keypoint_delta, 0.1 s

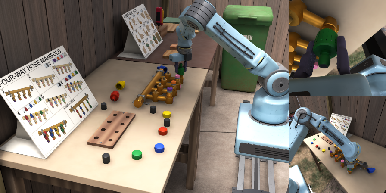R 198 590 1540, 0 100 0, 91 0 42, 37. Camera 662, 0 44 90, 100 0 0

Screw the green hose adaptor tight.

R502499498486501502518499502
